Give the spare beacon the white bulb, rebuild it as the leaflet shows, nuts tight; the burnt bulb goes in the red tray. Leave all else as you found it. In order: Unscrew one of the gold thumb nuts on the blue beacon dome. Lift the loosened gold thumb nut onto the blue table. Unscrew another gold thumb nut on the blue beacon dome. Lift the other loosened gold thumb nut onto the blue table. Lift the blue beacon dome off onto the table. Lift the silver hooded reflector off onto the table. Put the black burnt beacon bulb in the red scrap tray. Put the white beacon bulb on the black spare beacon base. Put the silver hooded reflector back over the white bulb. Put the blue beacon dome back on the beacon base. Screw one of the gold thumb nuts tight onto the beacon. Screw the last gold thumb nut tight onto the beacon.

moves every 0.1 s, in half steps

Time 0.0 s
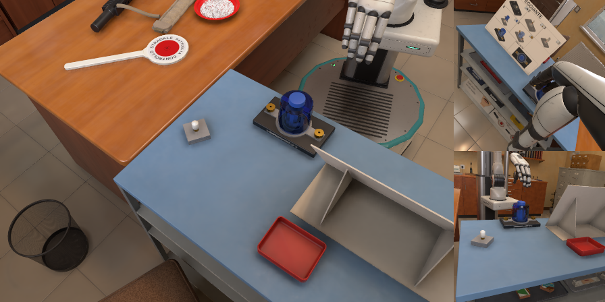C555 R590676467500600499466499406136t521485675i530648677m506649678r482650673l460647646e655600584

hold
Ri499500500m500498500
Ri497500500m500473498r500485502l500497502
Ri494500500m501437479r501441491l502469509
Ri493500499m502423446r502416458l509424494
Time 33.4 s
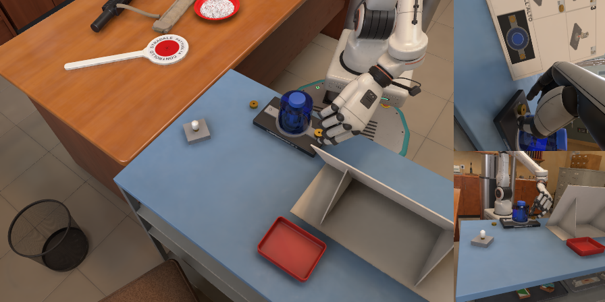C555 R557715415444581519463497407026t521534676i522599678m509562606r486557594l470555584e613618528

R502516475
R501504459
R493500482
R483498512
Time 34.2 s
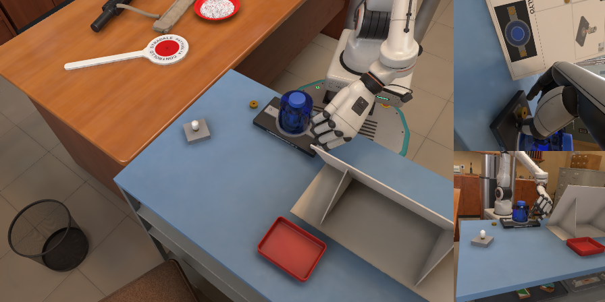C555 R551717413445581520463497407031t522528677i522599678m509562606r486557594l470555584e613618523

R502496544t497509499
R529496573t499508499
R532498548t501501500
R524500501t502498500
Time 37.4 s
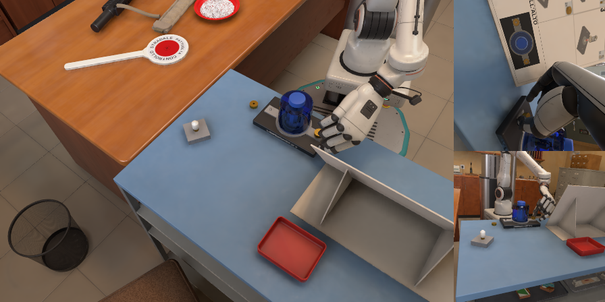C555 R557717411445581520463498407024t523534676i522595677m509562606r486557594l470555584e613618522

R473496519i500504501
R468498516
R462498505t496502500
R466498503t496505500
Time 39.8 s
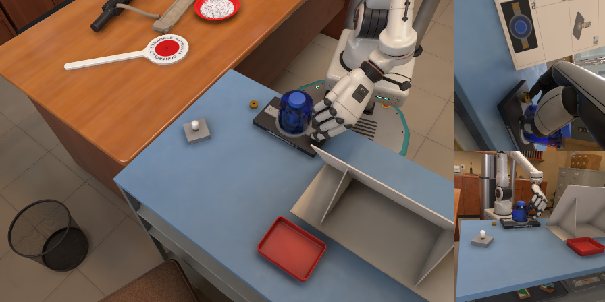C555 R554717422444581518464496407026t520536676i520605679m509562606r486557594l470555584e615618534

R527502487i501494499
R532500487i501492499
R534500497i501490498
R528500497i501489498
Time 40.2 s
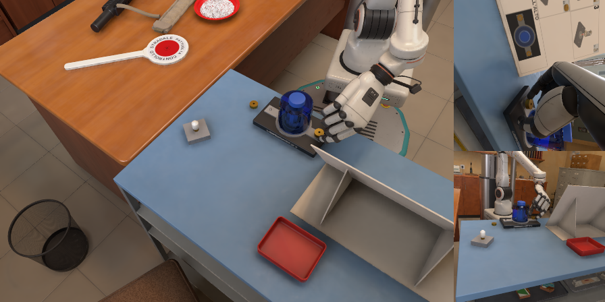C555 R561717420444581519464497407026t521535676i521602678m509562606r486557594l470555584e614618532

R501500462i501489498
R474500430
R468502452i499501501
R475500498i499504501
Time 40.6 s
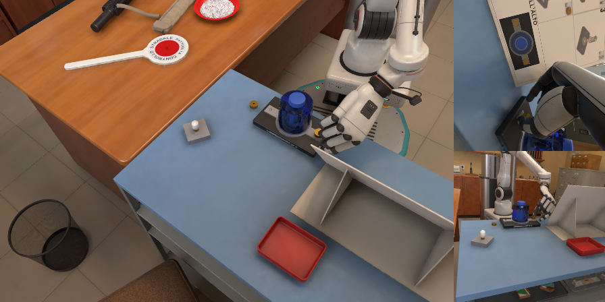C555 R557717410445581520463498407023t522534676i522595677m509562606r486557594l470555584e612618521

R473496519
R466500517i500502500
R460502506t495502500
R468500505t496505500
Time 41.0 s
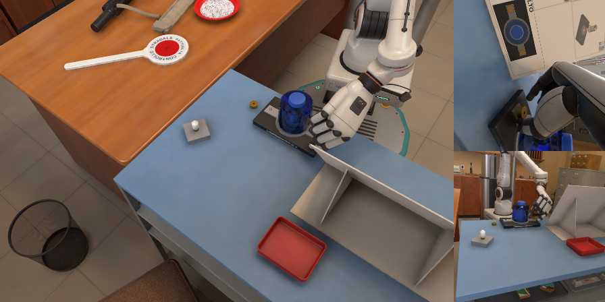C555 R551717413445581520463498407030t522529677i522598678m509562606r486557594l470555584e613618523

R498498540t497508499
R528496572t499507499
R533496549t500502500
R526500505t501499500
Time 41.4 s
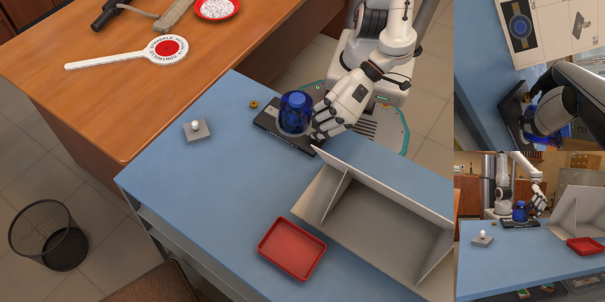C555 R554717422444581518464496407026t520536676i521604679m509562606r486557594l470555584e615618534

R525502485
R534500488i501492499
R535500498t501499500i501491499
R533500507i501490499
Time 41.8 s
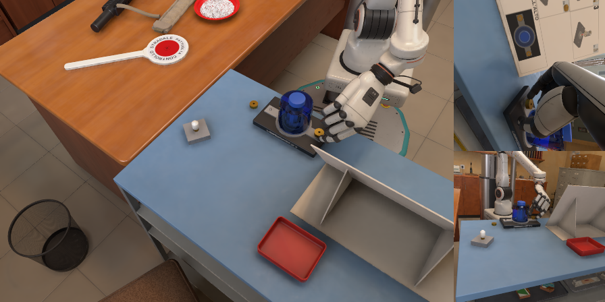C555 R560717420444581519464497407027t521535676i521604679m509562606r486557594l470555584e614618532

R520500508i501489498
hold
Ri500492498
Ri500493499
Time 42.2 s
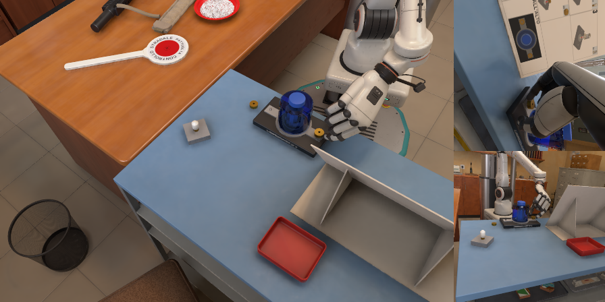C555 R563717420444581519464497407025t521534676i522598678m509562606r486557594l470555584e614618533

hold
R490502485
R472502442i500494499
R464500431i499500500
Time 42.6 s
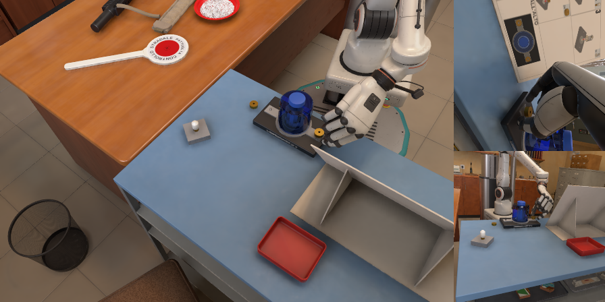C555 R559717412445581520464498407022t521534676i522593677m509562606r486557594l470555584e613618527

R471500472500502500500i499504501
R475498509i499505501
R471498519
R466498512t497503500
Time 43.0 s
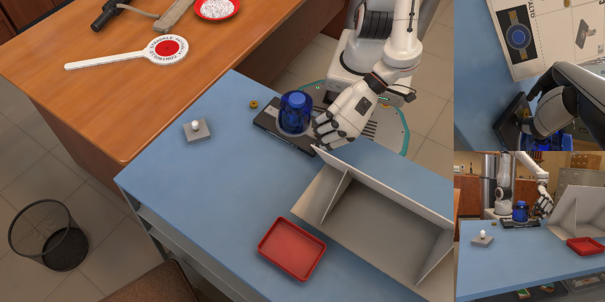C555 R553717413445581520462498407029t524530677i521597678m509562606r486557594l470555584e613618523

R462498502t496505500i500502500
R479498516t496507499
R514498555t498508499i500501500
R534498569t500504499
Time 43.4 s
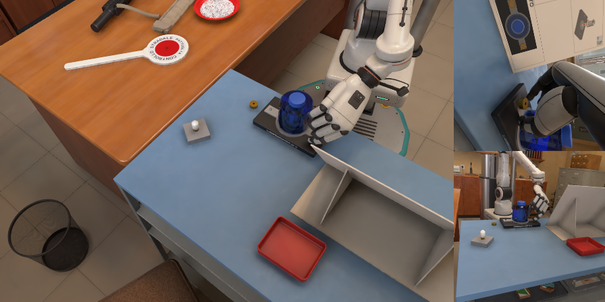C555 R551717418445581520463498407024t520535677i522599678m509562606r486557594l470555584e614618529

R530498532t501499500
R524500495
R529500484t501498500i501493499
R534500491i501491498
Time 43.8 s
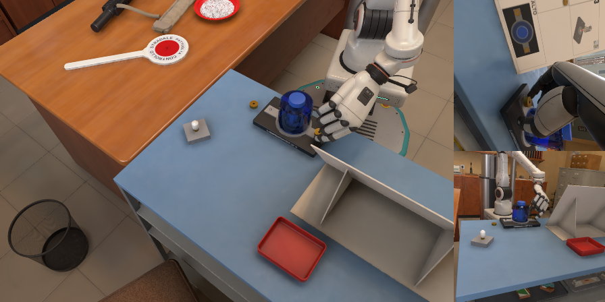C555 R558717420445581519463497407028t521535676i521605679m509562606r486557594l470555584e614618532

R533500501i501490498
R518500487i501489498
R489500445i501489498
R469500431i500495499
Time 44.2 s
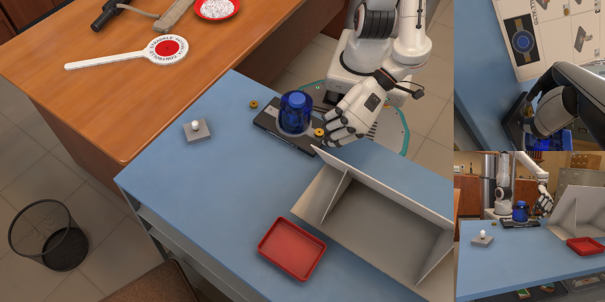C555 R559717412445581520463497407023t521534676i522594677m509562606r486557594l470555584e613618527

R470502471i499502501
R475498509i499504501
R471496519i499504501
R465500513
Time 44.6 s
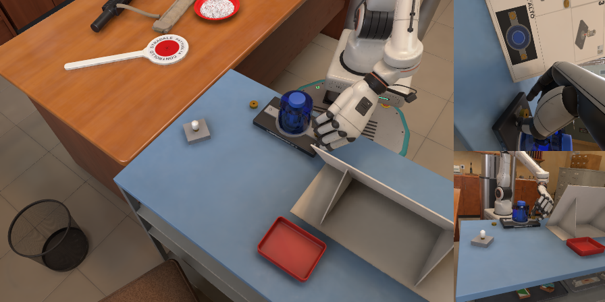C555 R554717413445581520462498407029t524530677i521598678m509562606r486557594l470555584e613618523

R460500503t496505500i500501500
R479498516t496507499
R512498556t498508499
R534498569
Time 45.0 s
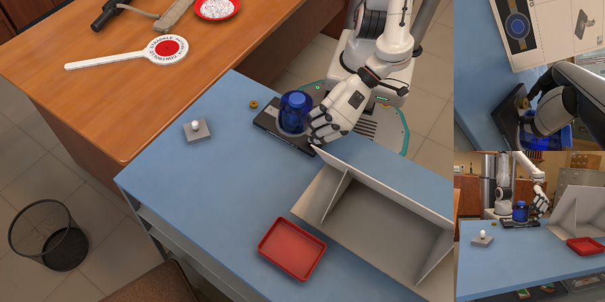C555 R551717418445581520463498407024t520535676i522598678m509562606r486557594l470555584e614618529

R530498532t501500500
R525500494t501498500
R529500484i501493499
R534500491i501492499
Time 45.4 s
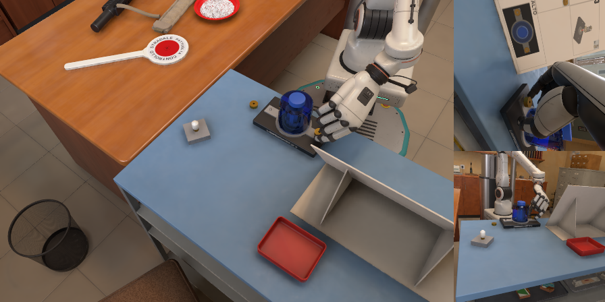C555 R558717420445581519463497407028t521534676i521605679m509562606r486557594l470555584e614618532

R534500502i501490499
R518500493i501489499
R490500459i501489499
R470500445i501493499
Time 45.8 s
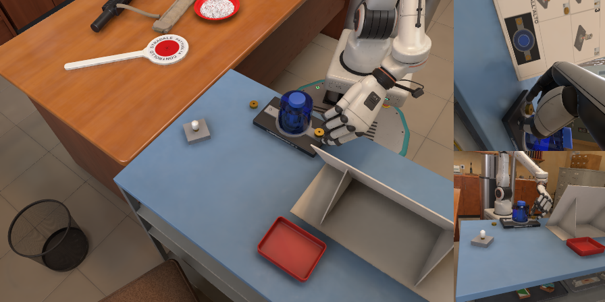C555 R559717414445581520463497407023t521534676i522594678m509562606r486557594l470555584e613618528

R466500469i500501500
R469498498i499504500
R468498508
R465500505t499503500i499503500
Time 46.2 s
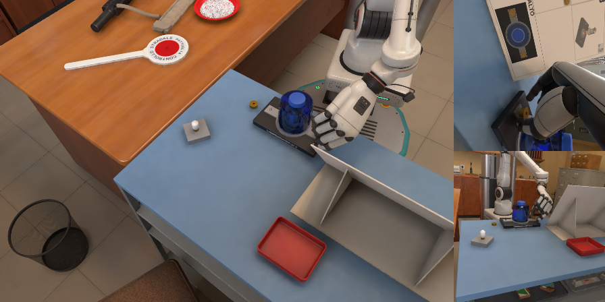C555 R552717413445581520463498407029t522529677i522597678m509562606r486557594l470555584e613618523

R467498496t499505500
R486498509t499507500
R516498544t500508499
R533496555t500507499
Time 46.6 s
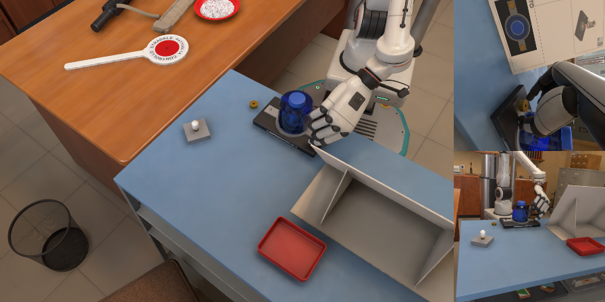C555 R551717417445581520463498407024t521535677i522598678m509562606r486557594l470555584e613618527

R534498531t500501500
R531500505t500498500
R531502497
R531500500i501493499
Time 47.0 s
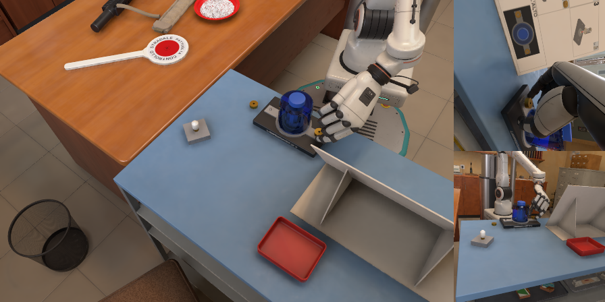C555 R559717420444581519463497407028t521535676i521605679m509562606r486557594l470555584e614618532

R528500505i501491499
R520500508i501490499
Ri501491499
Ri500492499
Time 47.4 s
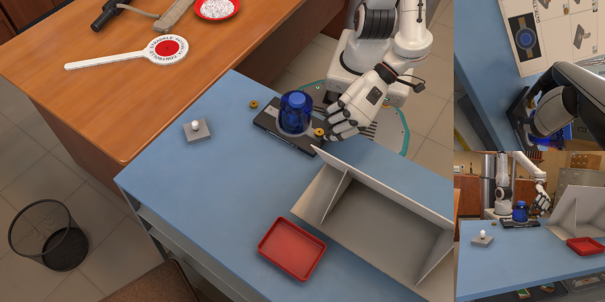C555 R562717420444581519463497407026t521535676i522601678m509562606r486557594l470555584e614618533

Ri500492499
hold
R491500489
R475500457
R465500447i500496499
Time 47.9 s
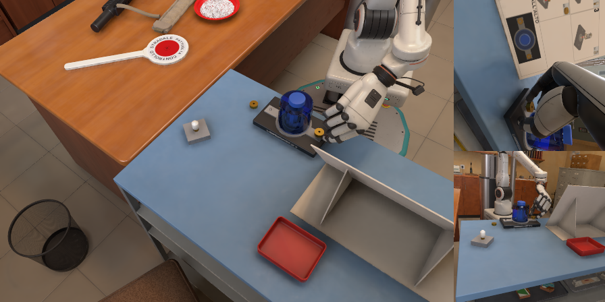C555 R560717416445581519463497407022t521534676i522594678m509562606r486557594l470555584e613618528

R466500472i499503500
R469498498i499505500
R468498505
R466498503i500503501
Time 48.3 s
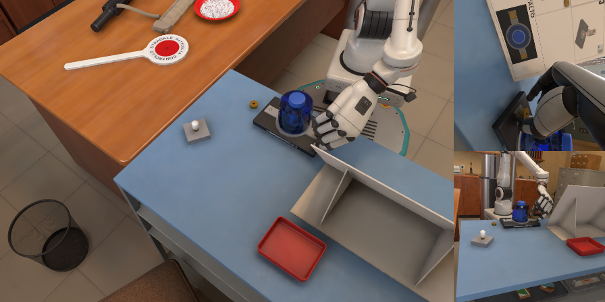C555 R553717413445581520462498407028t523530677i521597677m509562606r486557594l470555584e613618524

R467500496t498505500
R479498505499506501500t498507499
R498498525500522500500t499508499
R509498534500532500500t500507499
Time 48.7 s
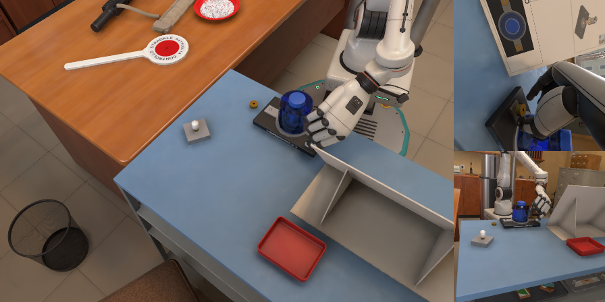C555 R549717416447581524456498410025t520535676i522599678m509562606r486557594l470555584e612618523

R513498515500532503500t501501500
R513500496501530501500t501498500
R513500490503530500500
R513500490503532500500
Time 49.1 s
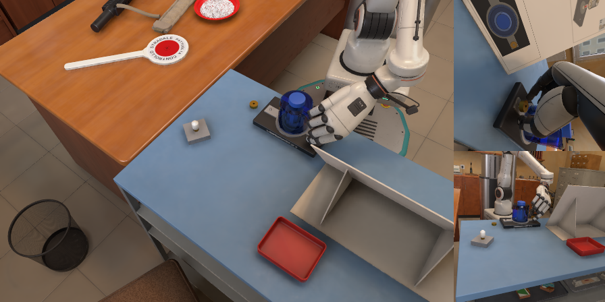C555 R552717417454582536436498423024t521535676i522599678m509562606r486557594l470555584e612618515

R513498490501532501500
R508500491501532501500t500504500i500494499
R501500496501534501500
R497500500500528500500i500494500
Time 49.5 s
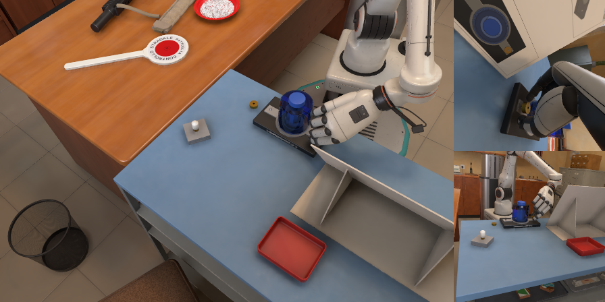C555 R555717416464581546419497442020t522537676i522595678m509562606r486557594l470555584e611620503

R497500500500514500500t500503500i500496500
R499498501t500503500i500496500
Ri500495500
Rt500503500i500496500
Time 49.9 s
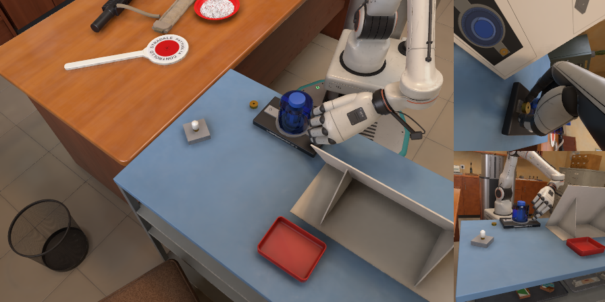C555 R555717416467581548415497447015t522541676i522591678m509562606r486557594l470555584e610621500

Rt499503500i499500500
Rt499504500
hold
Rt500501500i500496499m500500499
Rt501506498i502490497m500499496r500501497l500500498
Rt501512497i502485496m500499495r500500496l501500496
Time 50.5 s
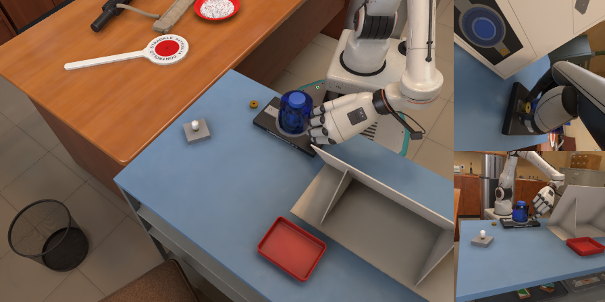C555 R555717416467581548415497447011t521544676i522589678m509562605r486557593l470555584e610621500

Rt501513496i502484496m500500495r500500496l501501496
Rm500500495r500500496l501501496
R500498503i502486496m500500496r500500496l501501496
Rm500500496r500501496
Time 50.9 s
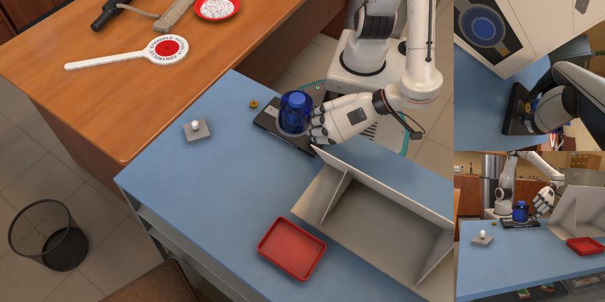C555 R555717416467581548415497447010t521544676i522588678m509562599r486557589l470556579e610621500

Rm500500496r500501496l500501497
Rm500500496r500501496l500501497
Rm500500496r500501496l500501497
Rm500500496r500501496l500501497
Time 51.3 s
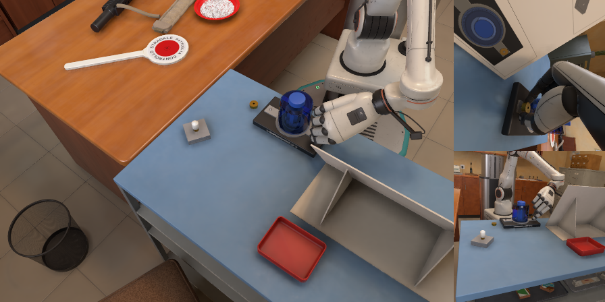C555 R555717416467581548416497447010t521544676i522588678m509562594r486558583l470558575e610621500

R501498504501488499500
R503498506501474499500m500501497r499502498l500501498
R504498507500468500500
R504498507497466500500
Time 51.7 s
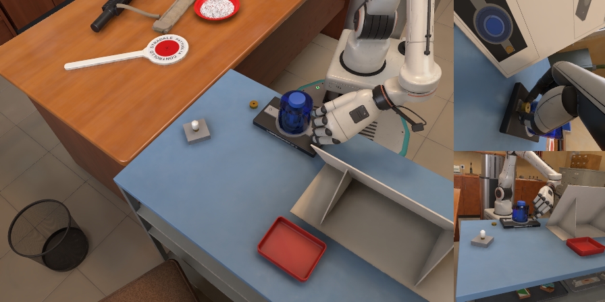C555 R555717416461581544423498436010t522544676i522588678m509563590r486560580l469559572e611620506

R503498508499466499500
R503498508499466499500
R503498508499466499500
R503498508499466499500
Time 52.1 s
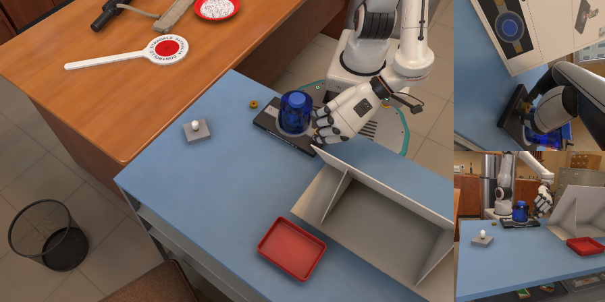C555 R555717416450581531444498417010t523545676i522588678m509563589r486560580l469559572e612618518

R503498508499466499500
R503498508499466499500
R502498507499466499500
R502498507499468499500
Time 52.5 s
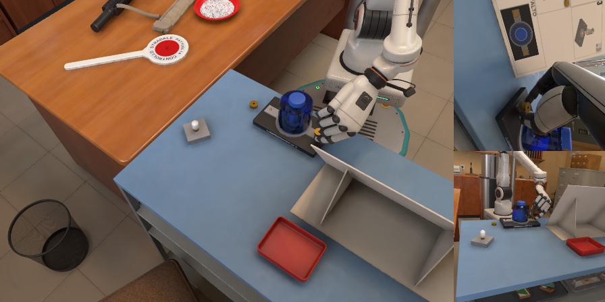C555 R555717417444581518467498406010t523545676i522589678m509563589r486560580l469559572e614618529

R500494506499480499500
R500492503
hold
Rt498511497i503484495r500501499
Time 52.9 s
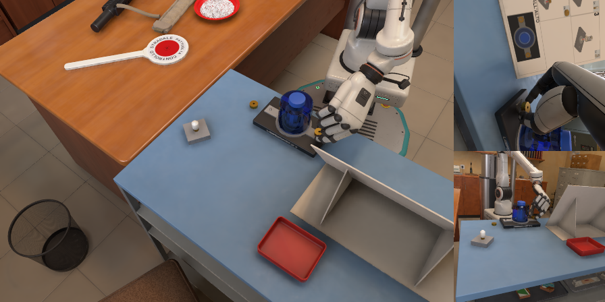C555 R555717417443581512476498403010t523545676i522589678m509563589r486560580l469559572e615618533

hold
hold
R501496501
R501500501t498508498i501488497
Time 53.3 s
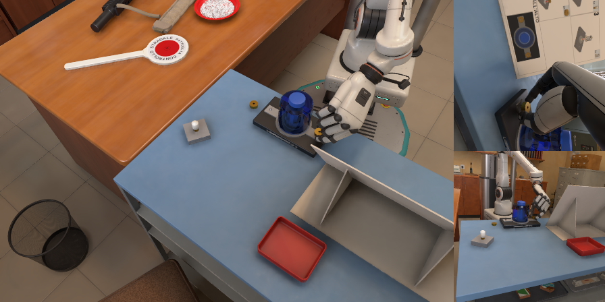C555 R555717417443581512476498403010t523545676i522589678m509563589r486561579l469559572e615618533

Rt499503499i500496499
R501500501t500499500i500501500
R500500500500504500500t501499500
R500498500500510500500t500498500i500501500
Rt500497500i500502500
